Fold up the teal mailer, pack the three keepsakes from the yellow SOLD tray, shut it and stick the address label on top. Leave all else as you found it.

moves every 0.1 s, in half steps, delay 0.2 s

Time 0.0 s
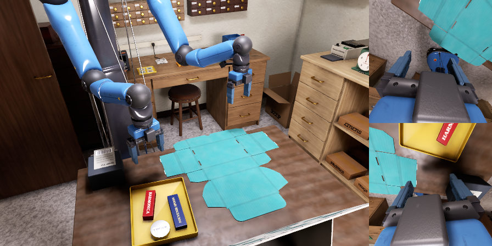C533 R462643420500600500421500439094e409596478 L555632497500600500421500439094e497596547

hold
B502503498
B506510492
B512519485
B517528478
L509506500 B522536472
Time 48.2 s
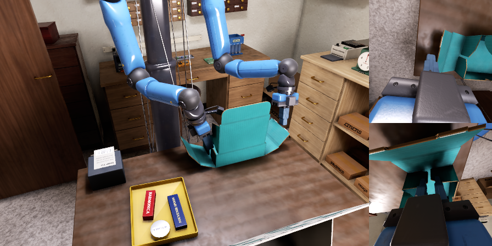C533 R518657447530595508472501596023e447605501 L598652473498596472405490472000e544607544

hold
L503502495
L503504495
hold
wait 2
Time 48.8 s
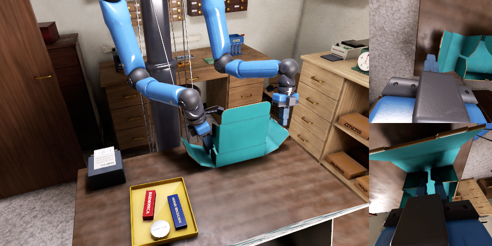C533 R518657447530595508472501596023e447605501 L598652472498596472405489472000e544607544

L510512499
L514522499
L490518493499500506500
L465508486496500512500
L463496485496500512500
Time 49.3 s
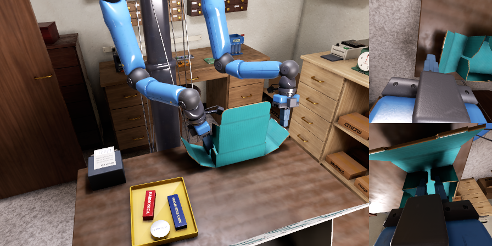C533 R518657447530595508472501596023e447605501 L600654473497596472405489472000e545607543

L466484486498500508510
L455474483498500508509
L442468480499500511521
L443470479498500512500
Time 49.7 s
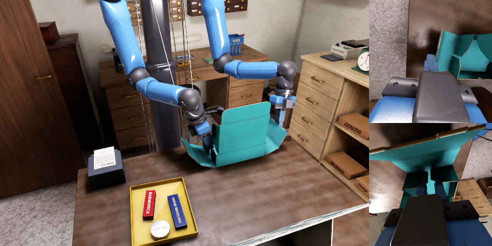C533 R518657447530595508472501596023e447605501 L592653470491595470406482472000e543607544

L447478481498500512534
L451488481496500512500
L453498482496500512531
L453506482496500512500
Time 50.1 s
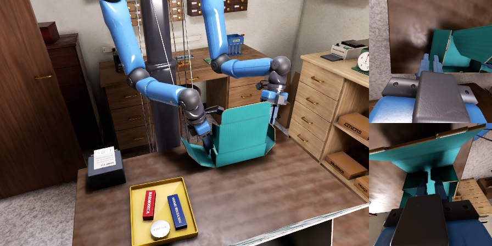C533 R518657447530595508472501596023e447605501 L580646467483593468408474472019e540608545

L451518481497502514500
L467532485493500517500
L482538491491498518500
L494526494494498511500
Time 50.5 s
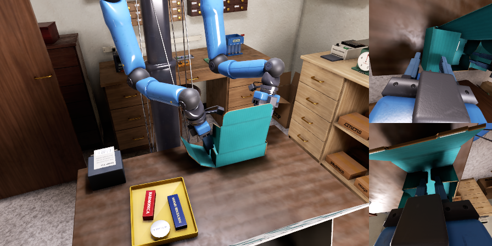C533 R518657447530595507472501596023e447605501 L570646464475590465410465473050e538608547

L502512496500500504500
hold
hold
L497514494500498491500
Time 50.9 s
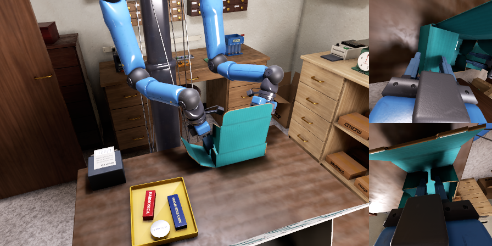C533 R518656447530595507472501596023e447605501 L567651463467586461414456475050e537608548

L489524492497498485500
L488528489494496477500
L492530489491494470500
L497536485491494466500
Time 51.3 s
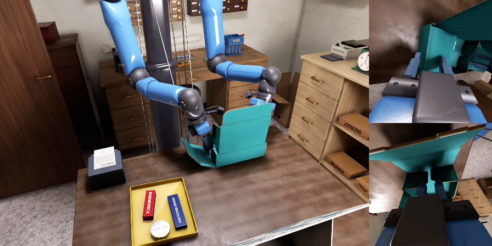C533 R518657447530595508472501596023e447605501 L565653462472587460412460474050e535609550

L501544480493496462500
L505544478494496460500
L508540481493496462470
L511524488487498470500
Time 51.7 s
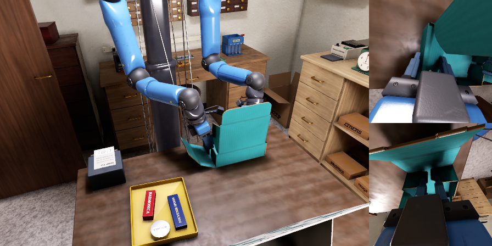C533 R518656447530595508472501596023e447605501 L564659460492588454406478473050e530609557

L517508493483500482460
L520502497489500492500
L521500500
L513500498498500499500
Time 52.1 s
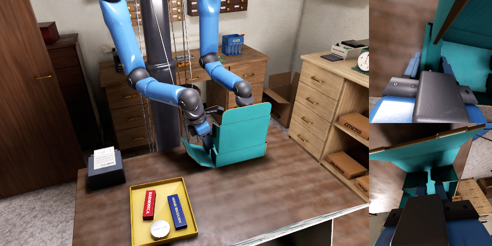C533 R518656447530595508472501596023e447605501 L565665458515583447404499472051e527609563

L505502496500500500491
L500500496500500500493
L498498495500500500494
L498500495499500502494
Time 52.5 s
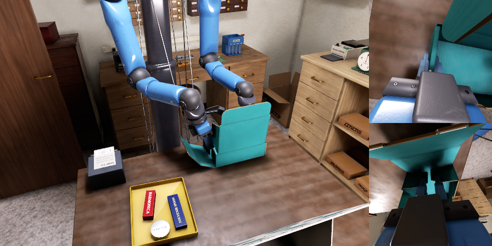C533 R518656447530595508472501596023e447605501 L569666458517581444404500472013e527609564

hold
hold
hold
hold
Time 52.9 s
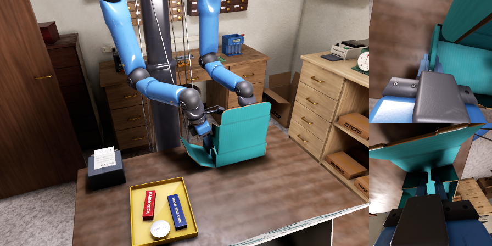C533 R518656447530595508472501596023e447605501 L569666458517581444404501471013e527609564

hold
R492512502
R492492502
R496474503
R493460501496498503500 L501498498500498500500
R462454500488492505500
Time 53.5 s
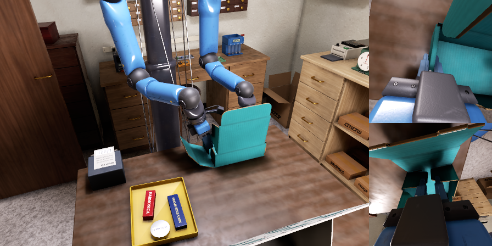C533 R518656447529595508472500596024e447605501 L569666458516581443404500472013e527609564

R428454498480486507476
R414458495477484508500
R413466492477484508500
R416480487480484507500
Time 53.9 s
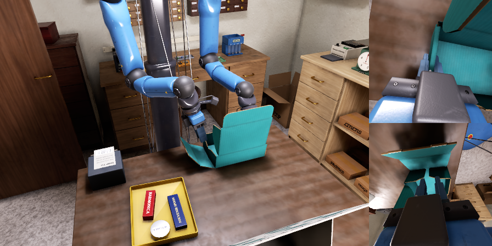C533 R512647447526596503468505595024e443606505 L569666458517581444404500472013e527609563

R420492484480484507500
R437506486483488507500
R460522490487492507500
R482546495486490506500
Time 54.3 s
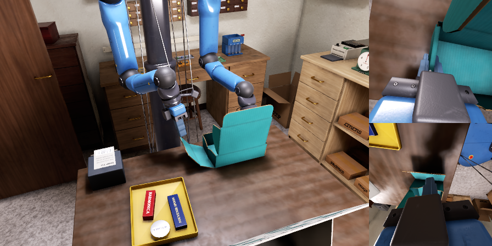C533 R490641445521597489455520587000e434609513 L569665458517581444404500472013e527609564

R498562499483482507500
R504542502482448513500
R502514501481414519500
R500502500481400524500
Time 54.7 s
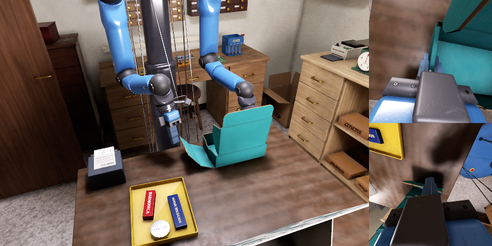C533 R485648443518596481447526581000e430609519 L569666458517581444404500472013e527609564

R500500500482398525500
R500500500483398523500
R500500500484404521500
R500500500488440514500
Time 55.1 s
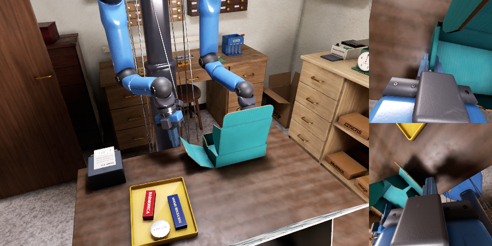C533 R486651443517596478404521519000e429609520 L569666458517581444404500472013e527609564

hold
hold
hold
hold
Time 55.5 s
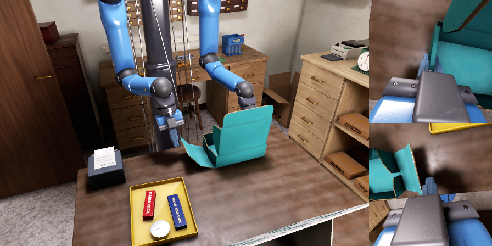C533 R486652443517596478405510472000e429609520 L569666458517581444404500472013e527609564

hold
R499500502
hold
R499500502
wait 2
R502500479
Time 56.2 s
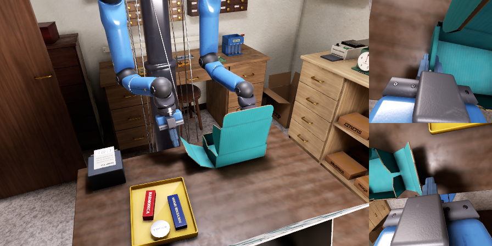C533 R486652443517596478405511472000e429609520 L569666458517581444404500472013e527609564

R508502464501500498500
R527506480505500491500
R546506504506500485510
R545496513502500488507
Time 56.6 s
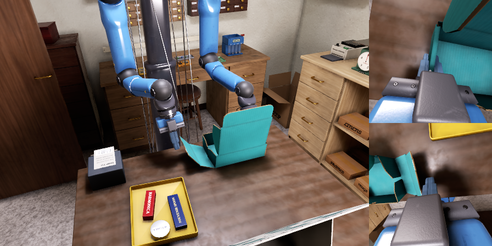C533 R486652439518596478405511472000e431609517 L569666458517581444404500472013e527609564

R538482514500500491519
R548470517503500490500
R562466520504500488524
R565476519505498487500
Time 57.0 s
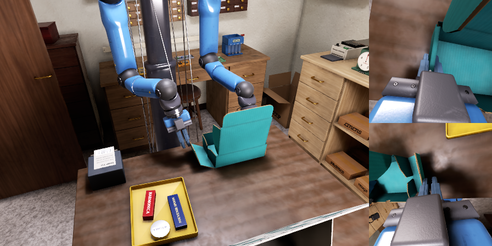C533 R497650441527594481406521473010e433609515 L569666458517581443404500472013e527609564

R561488517505498487528
R559500518503500486500
R554510518504500484500
R538526514503500481500
